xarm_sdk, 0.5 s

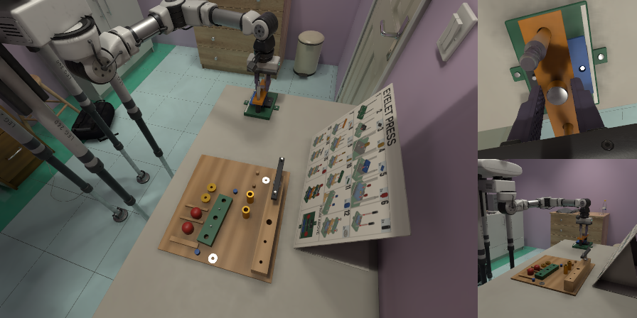R 725 248 97, 0 0 -100, -100 5 0, 30. Base. Camera 851 -489 639, -19 56 -81, 97 26 -5
arm.set_servo_cartesian([725.0, 247.9, 97.2, -180.0, 0.1, -93.0])
arm.set_gripper_position(232)
base.move(0.0, 0.0, 0.0)

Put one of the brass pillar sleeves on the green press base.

arm.set_servo_cartesian([725.6, 241.6, 134.7, -179.9, 0.1, -92.9])
arm.set_gripper_position(231)
